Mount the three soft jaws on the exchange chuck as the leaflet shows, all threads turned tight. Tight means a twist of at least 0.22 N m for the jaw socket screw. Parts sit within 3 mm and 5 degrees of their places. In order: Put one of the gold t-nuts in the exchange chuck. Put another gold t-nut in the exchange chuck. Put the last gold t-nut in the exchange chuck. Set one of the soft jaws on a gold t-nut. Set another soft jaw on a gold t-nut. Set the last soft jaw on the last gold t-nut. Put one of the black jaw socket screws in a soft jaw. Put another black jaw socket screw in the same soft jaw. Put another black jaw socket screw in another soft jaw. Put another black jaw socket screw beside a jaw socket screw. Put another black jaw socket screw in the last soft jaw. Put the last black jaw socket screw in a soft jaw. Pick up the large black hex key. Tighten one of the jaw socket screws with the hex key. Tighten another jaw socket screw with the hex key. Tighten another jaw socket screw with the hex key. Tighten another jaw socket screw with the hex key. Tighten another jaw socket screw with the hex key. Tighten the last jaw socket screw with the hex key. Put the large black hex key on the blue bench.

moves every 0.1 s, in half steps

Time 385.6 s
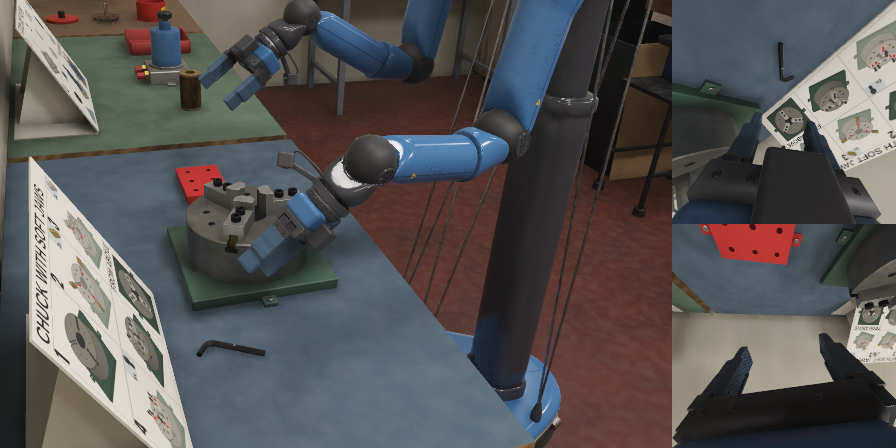C529 R448615580431559457559511420094e551611644 L479640470431567474466438429060e580610537

L508436545439508495500
L503458528461504497500
L499482510484502498500
hold
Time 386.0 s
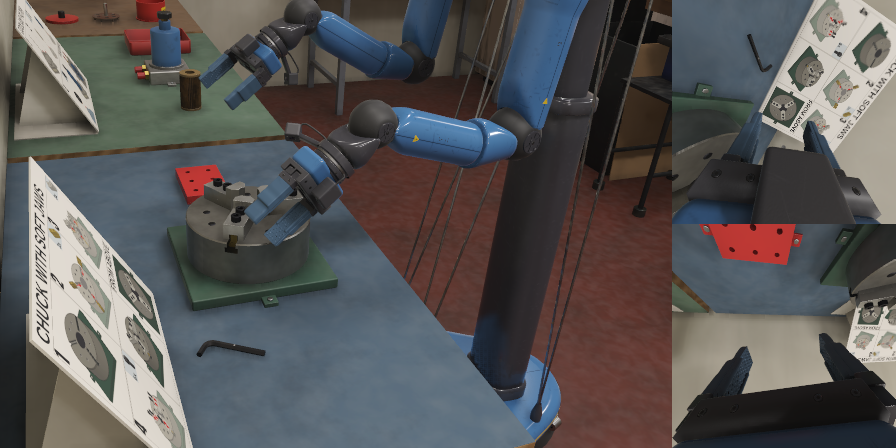C529 R448615581431558457559511420094e551611645 L480630477431559457462421453060e586612544

hold
hold
hold
hold
